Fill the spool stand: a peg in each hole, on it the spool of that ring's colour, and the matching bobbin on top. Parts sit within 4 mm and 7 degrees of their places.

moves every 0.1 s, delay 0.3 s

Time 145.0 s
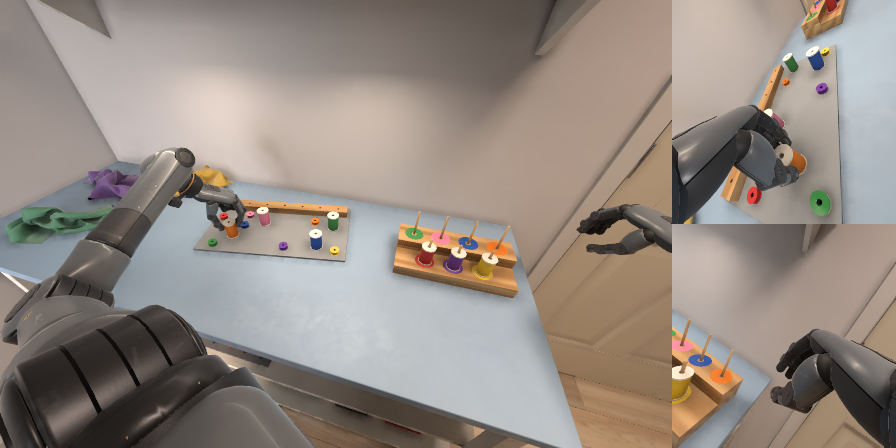C540 R632591352481586547506454588022t517527623i525566625m506566625r486567621e611584227 L423623400500600500414500449029t517477624i525432625m506431625r487460565e405585302 E541540

L500476499
L500470499
L501472500r500499498
L500480500
L500490500
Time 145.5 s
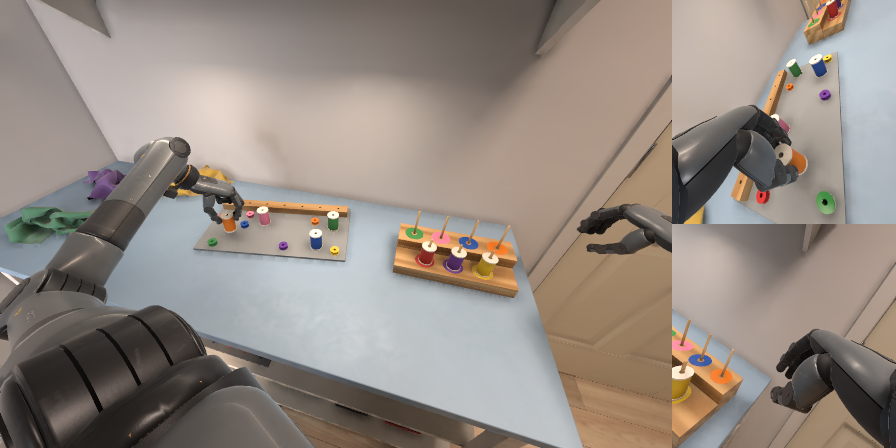C540 R632591352481586547506453588022t517527623i525566625m506566625r486567621e611584227 L423613399500600500414500449029t517477623i525432625m506431625r487460561e403581303 E541540

L500497500
hold
hold
L502492500
L505484501
L517476501
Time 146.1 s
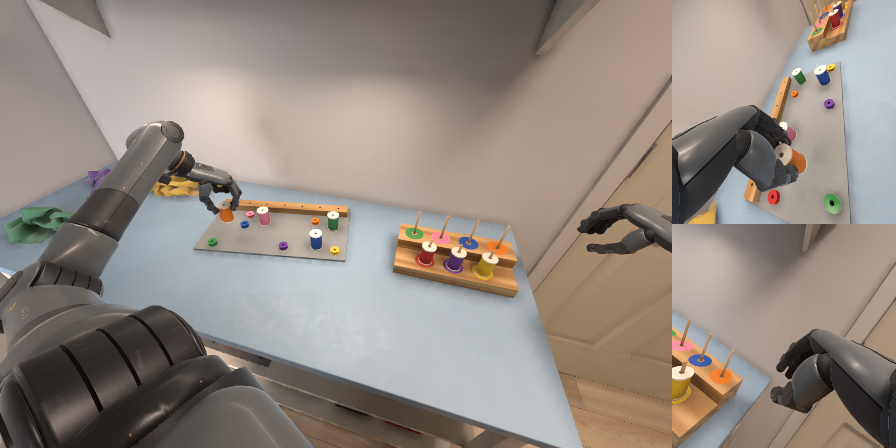C540 R632591352481586547506453588022t517527623i525566625m506566625r486567621e611584227 L423607399500600500414500449029t517477623i525432625m506431625r487459560e403579304 E541540

L530473501
L543476502
L550482502e504492509
L553488502e505493510
L554492502501499499500e506493512
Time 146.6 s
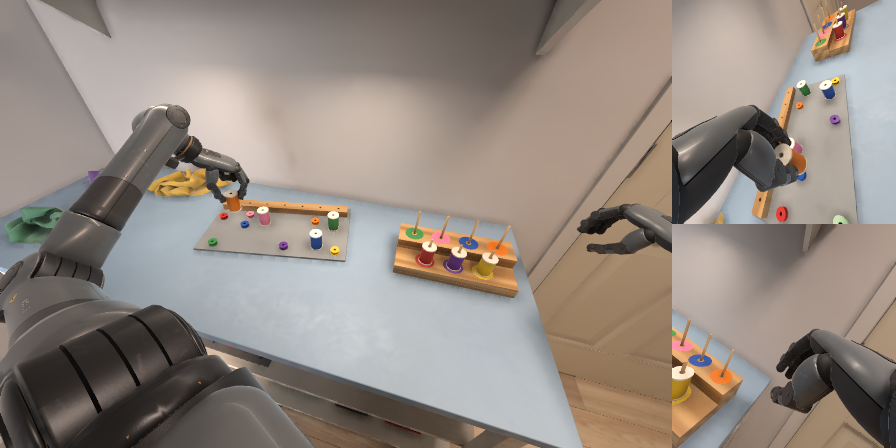C540 R632591352482586547506453588022t517527623i525566625m506566625r486567621e611584227 L435596400500600500414500449029t517477623i525432625m506432625r487459560e404576307 E541540

L555494503e508492514
L555495502e509490515
L554495502
L555495501
L555495500
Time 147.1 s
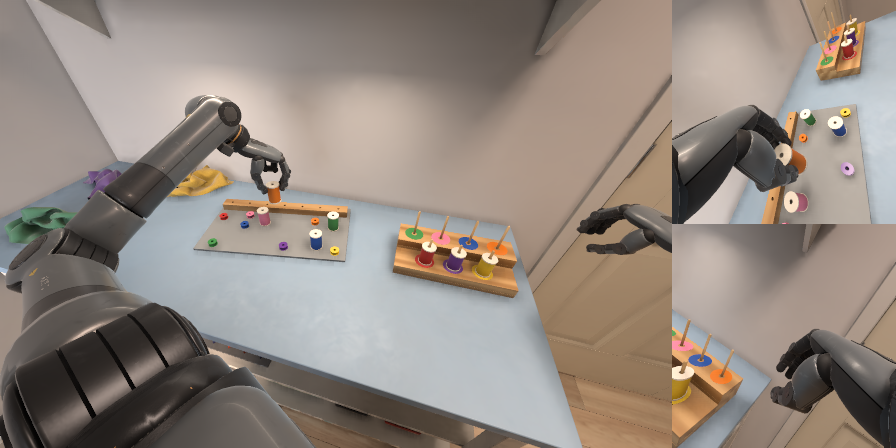C540 R632591352482586547506453588022t517527623i525566625m506566625r486567621e611584227 L465591402500600500415500448029t517477623i525432625m506432625r487459560e407571314 E541540

L555495499
L555495498
L555495497
L555495495501500499500
L556494494
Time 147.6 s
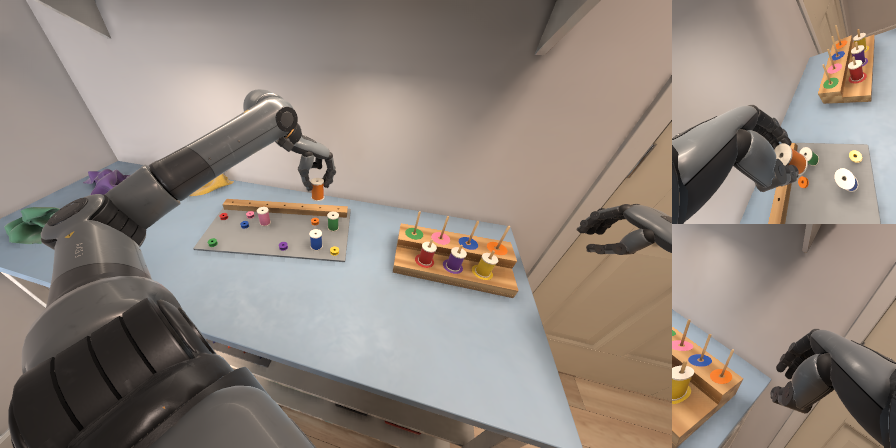C540 R632591352482586547506454588022t517527623i525566625m506566625r486567621e611584227 L495589402500600500415500448029t517477623i525432625m506432625r487459560e416564326 E541540

L555494493501500499500
L555494492
L555495490501499499500
L554495489
L553495487
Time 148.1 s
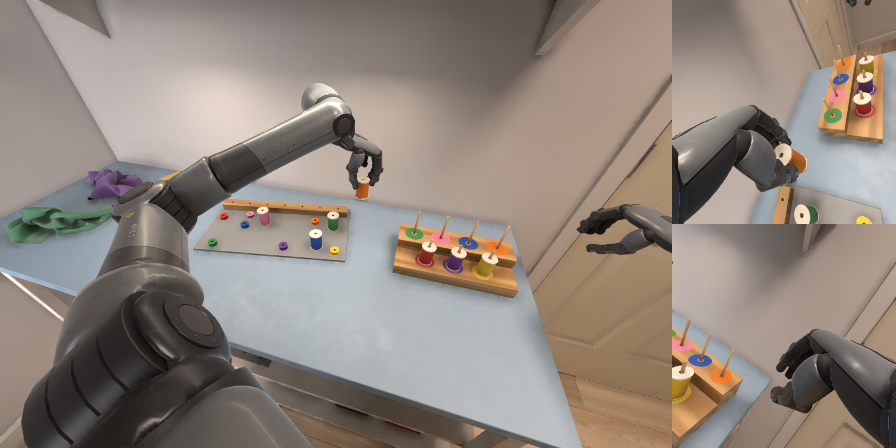C540 R632591352482586547506454588022t517527623i525566625m506566625r486567621e611584227 L524586399500600501415500448029t517477623i525432625m506432625r487459560e434566337 E541540

L553494486
L552494484501500499500
L552495483
L551495482
L551495481
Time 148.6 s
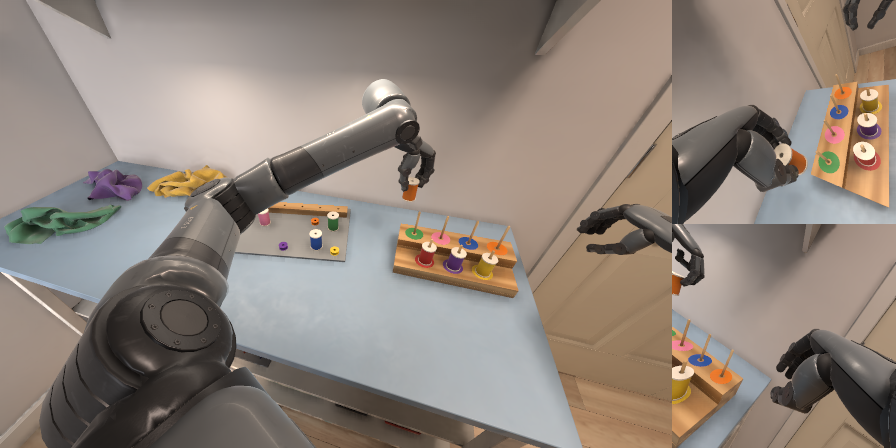C540 R632591352482586547506454588022t517527623i525566625m506566625r486567621e611584227 L557583391501600501415501447029t517477623i525432625m506432625r487459560e456569344 E541540

L551495481
L551496481501500499500
L551497481
L551499481501499499500
L547502483
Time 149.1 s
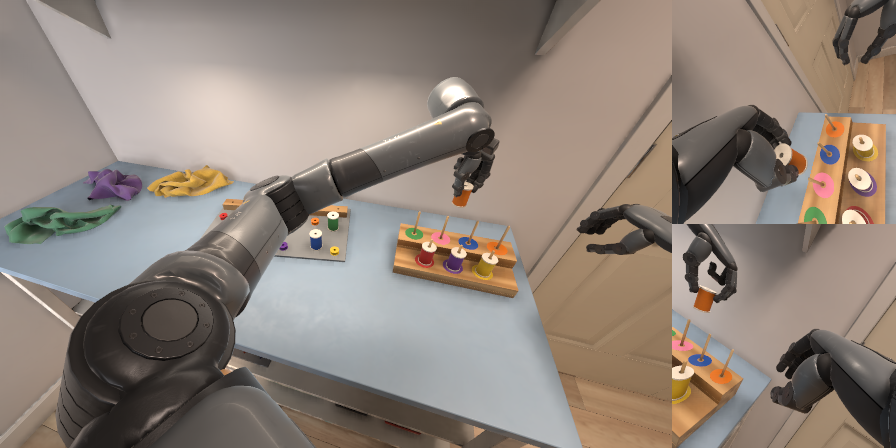C540 R632591352482586547506454588022t517527623i525566625m506566625r486567621e611584227 L582581382501600502415502447029t517477623i525432625m506432625r487459560e481567343 E541540

L540506485
L525511491
L510512497
L502509500
L500505500e498501501
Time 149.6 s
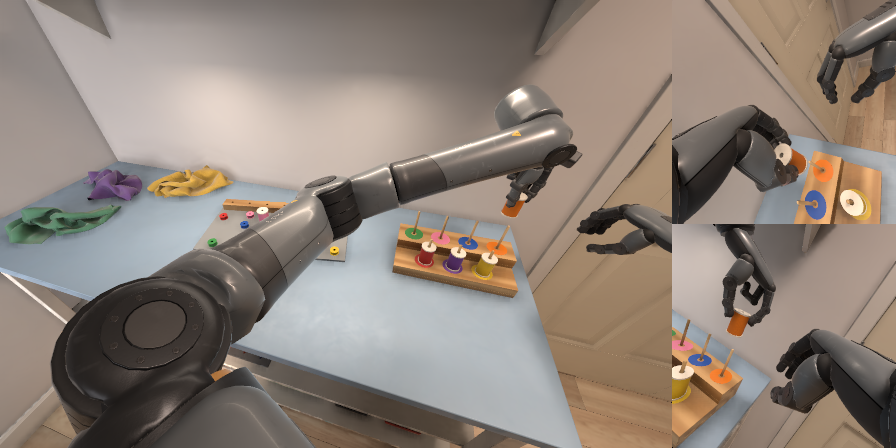C540 R632591352481586547506453588022t517527623i525566625m506566625r486567621e610584227 L605583374501600502416502446029t517477623i525432625m506432625r487459560e500564337 E541540

Le497498502
hold
hold
hold
L500505500
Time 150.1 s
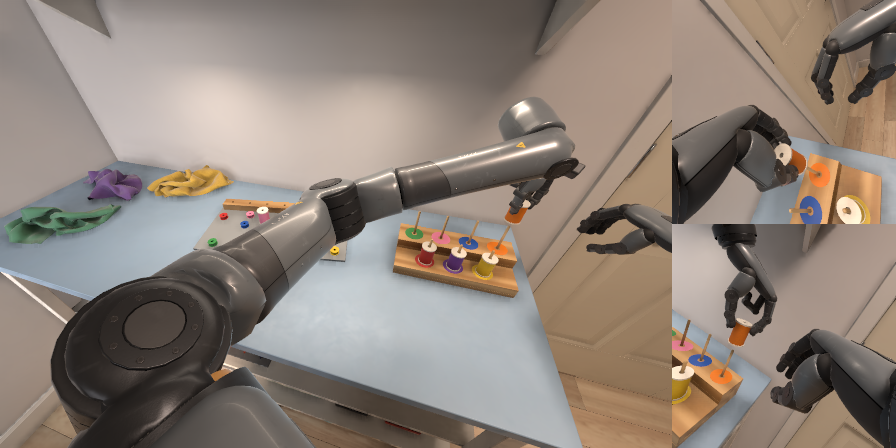C540 R632591352481586547506453588022t517527623i525566625m506566625r486567621e611584227 L606586374502600502416503446029t517477623i525432625m506432625r487459560e500564337 E541540

L501510500500500501500
L501511500
L501509500
L500510500
L499512500
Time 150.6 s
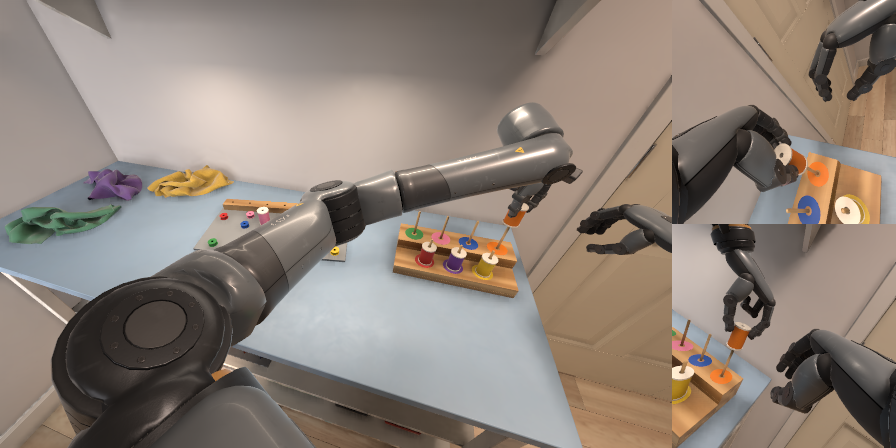C540 R632591352481586547506454588022t517527623i525566625m506566625r486567621e611584227 L606589374501600502416502446029t517477623i525432625m506432625r487459560e500565337 E541540

L499518500
L500526499
L500530499
L500529500499500500500
L500522500
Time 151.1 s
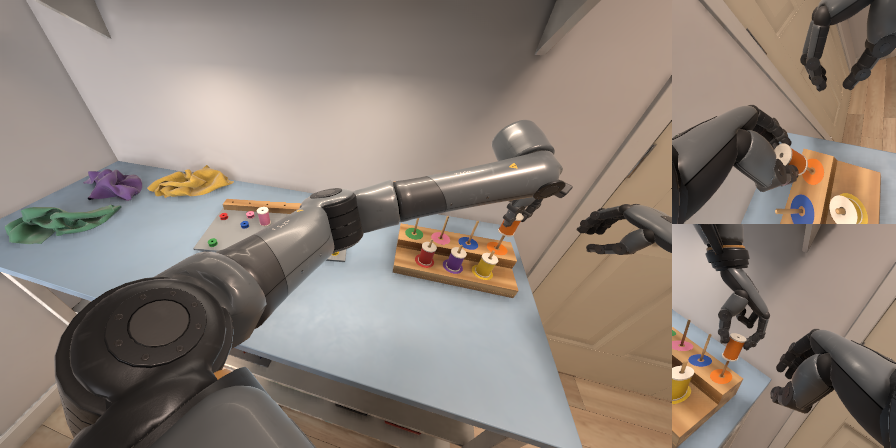C540 R632591352481586547506453588022t517527623i525566625m506566625r486567621e611584227 L606598374501600502416502446029t517477623i525432625m506432625r487459560e500570336 E541540

L500515500
L500508499
Lt501496500
L500501500t500499500i500501500m500501500
Lt500501500i500499500m500499500
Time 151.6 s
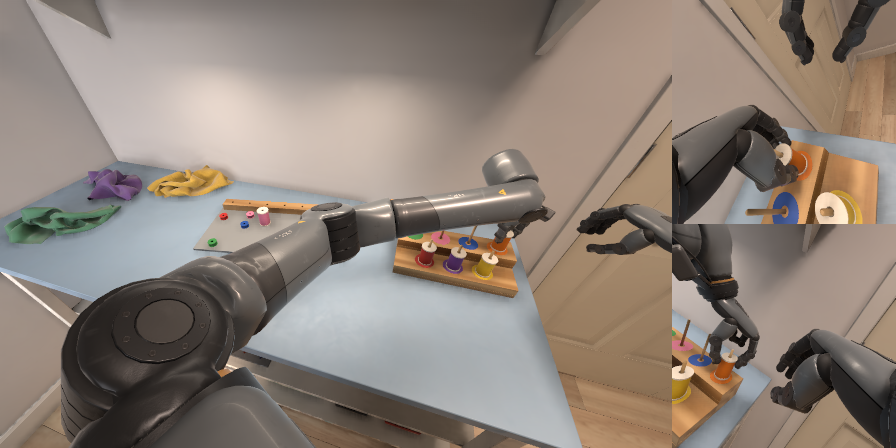C540 R632591352481586547506454588022t517527623i525566625m506566625r486567621e611584227 L606609374501600502416501446029t517477623i525432625m506432625r487459560e499575335 E541540

Li500498500m500498500
Lt500501500i500498500m500498500
Lt500502500i500497500m500497500
Lt500506500i501493500m500493500r500500501
Lt500505500r500501504
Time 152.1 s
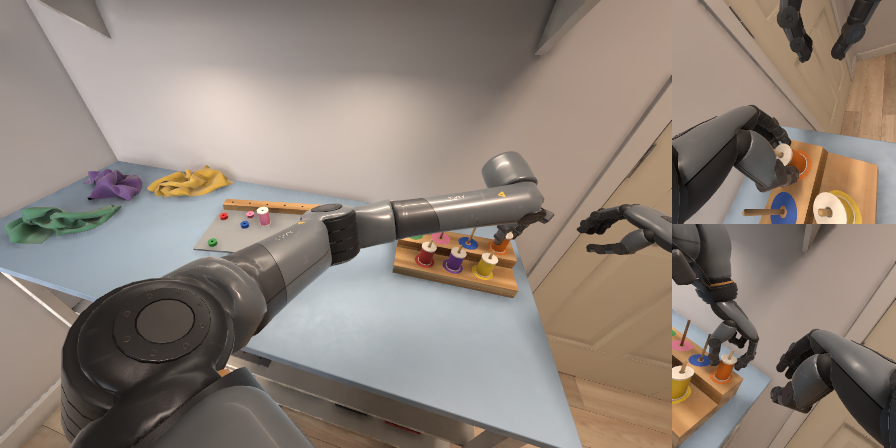C540 R632591352481586547506453588022t517527623i525566625m506566625r486567621e611584227 L606610374501600502416501446033t517479623i526430625m506430625r487459560e499575335 E541540

Lt500503500r500501505
Li500498500r500500505
Lr500500503
Lr500500502
hold
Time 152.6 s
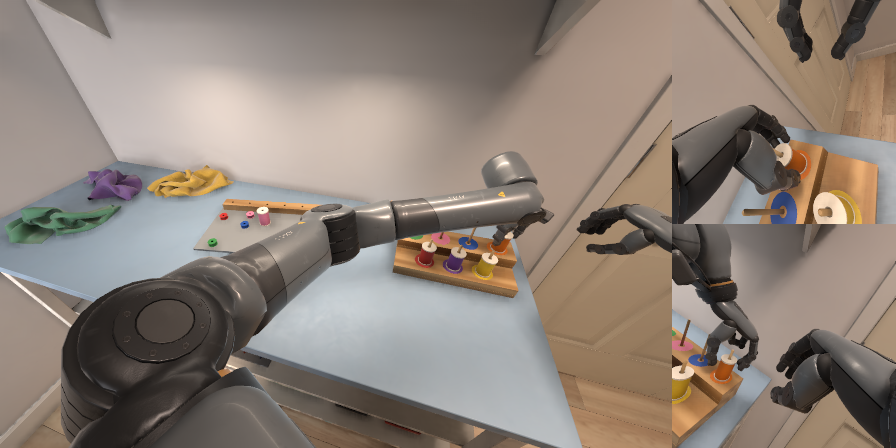C540 R632591352481586547506453588022t517527623i525566625m506566625r486567621e611584227 L606610374501600502416501446044t517483623i526423625m506423625r487460565e499575335 E541540

hold
L500492500
L500482500
L500467500
L497456499
L484455498e488483511
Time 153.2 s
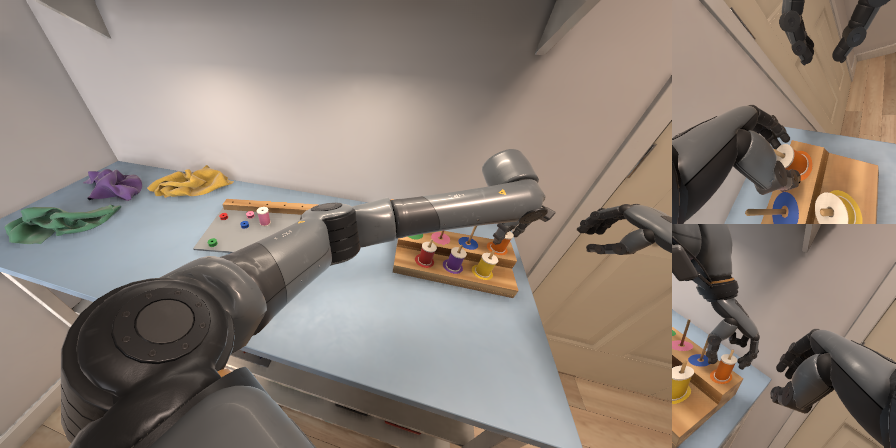C540 R632591352481586547506454588022t517527623i525566625m506566625r486567621e611584227 L606606374501600502416501446044t517484623i526423625m506423625r487460566e499573335 E541540

L468460497
L455471498
L448482497
L444489496
L443494496499500501500
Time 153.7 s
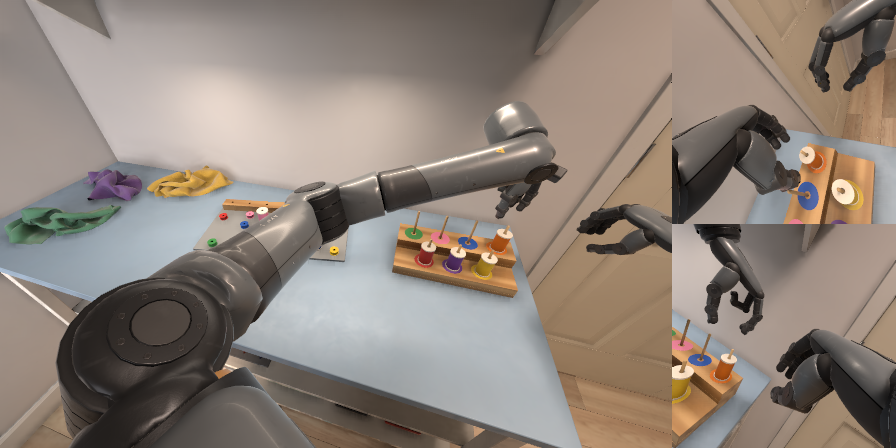C540 R632591352481586547506453588022t517527623i525566625m506566625r486567621e611584227 L594585373501600502416502446044t517484623i526423625m506423625r487460566e489568341 E541540

L443497497
L443499498
L443502500
L443504502499499501500e445496492
L443507505
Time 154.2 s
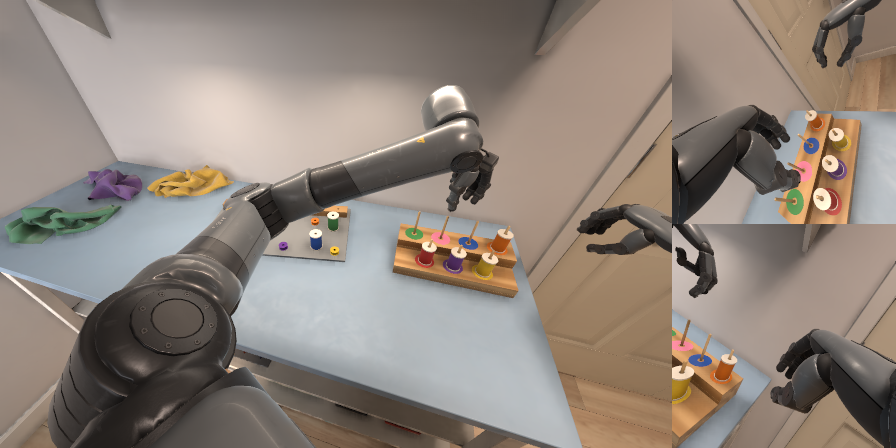C540 R632591352481586547506453588022t517527623i525566625m506566625r486567621e611584227 L564581371501600502416502446044t517484623i526423625m506423625r487460566e461571343 E541540

L444509507
L445511509498500501500
L446512511
L448514513
L449516515e464501473
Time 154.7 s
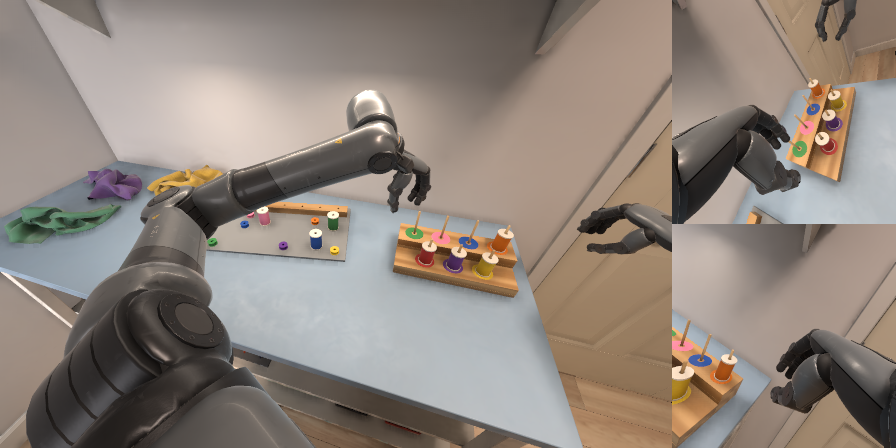C540 R632591352481586547506453588022t517527623i525566625m506566625r486567621e611584227 L534585374501600501416501445044t517484623i526423625m506423625r487460566e431568335 E541540

L449518516e472509474
L450521516499499501500e476514474
L452524516e482518476
L455528515e485518477
L462532513
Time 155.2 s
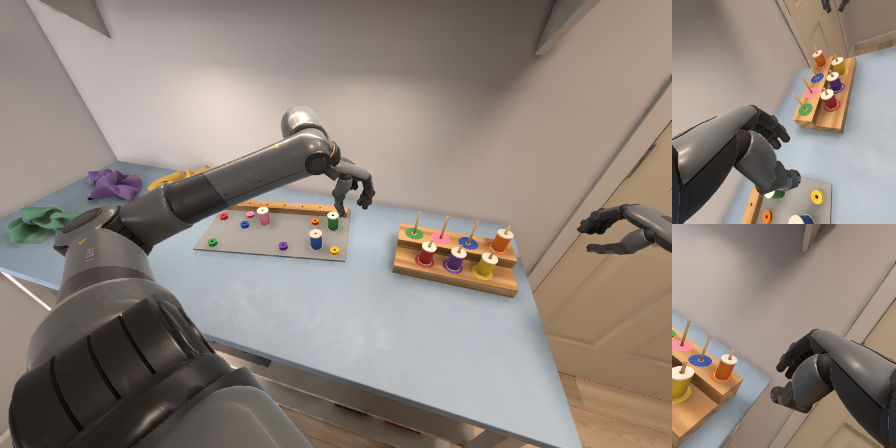C540 R632591352481586547506453588022t517527623i525566625m506566625r486567621e611584227 L505594382501600500416501445044t517484623i526423625m506423625r487460566e413571320 E541540

L472534509
L485528505
L495520502
L499511500
L500506499
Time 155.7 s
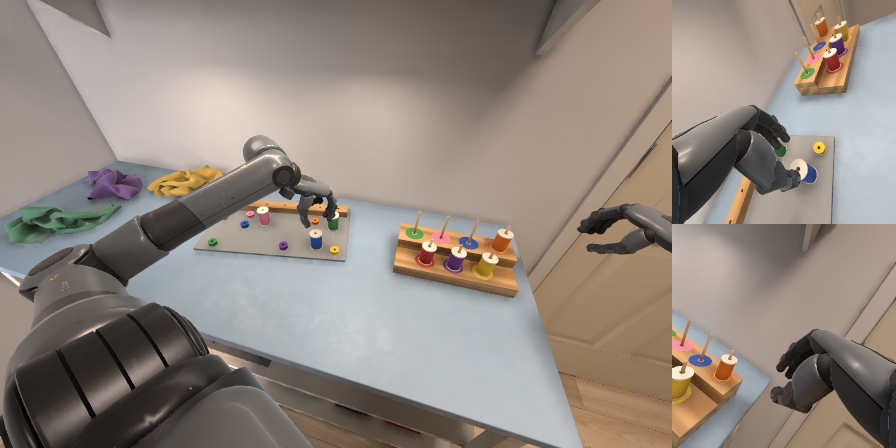C540 R632591352481586547506453588022t517527623i525566625m506566625r486567621e611584227 L488610387500600500417500445044t517484623i526423625m506423625r487460566e407579310 E541540

hold
hold
hold
L500504500
L499509500
L498515500
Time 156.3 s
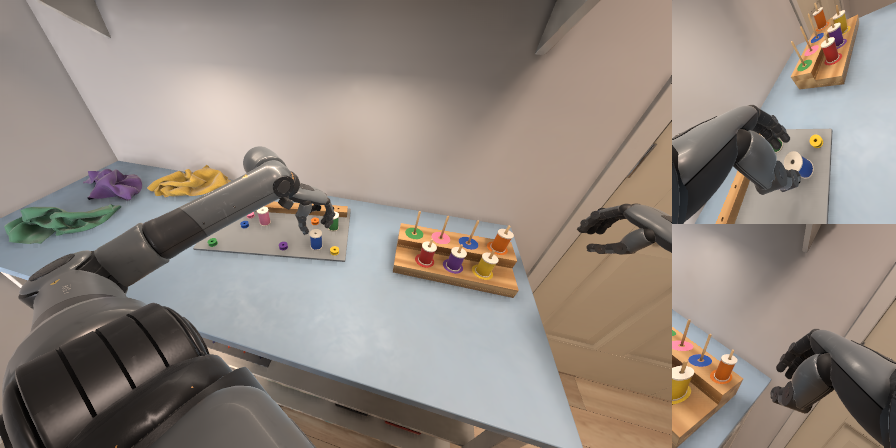C540 R632591352481586547506453588022t517527623i525566625m506566625r486567621e611584227 L487613387500600500417500445044t517484623i526423625m506423625r487460566e407580310 E541540

L499518500
L499516500
L500511500
L500506500
hold
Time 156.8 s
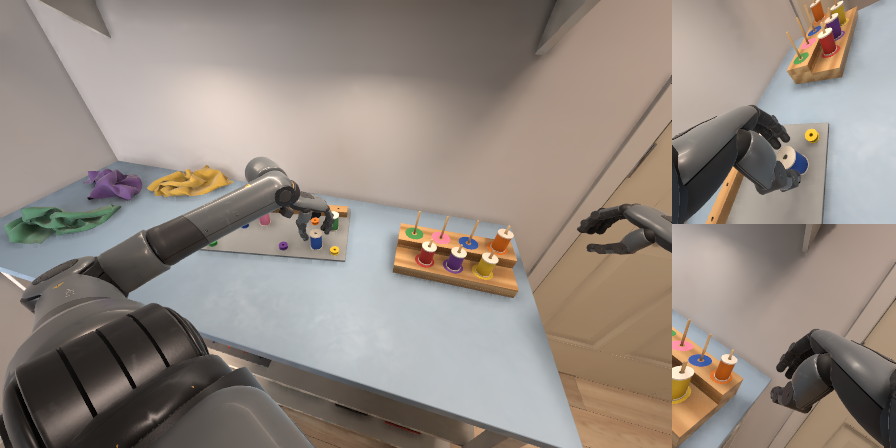C540 R632591352481586547506454588022t517527623i525566625m506566625r486567621e611584227 L487621387500600500417500445044t517484623i526423625m506423625r487460566e407583308 E541540

hold
Lt500497500i500503500m500504499
Lt500495500i500505500m500506499
Lt500495500
Lt500496500i500505500m500505500
Lt500496500i500505500m500504500
Lt500496500i500505500m500504500
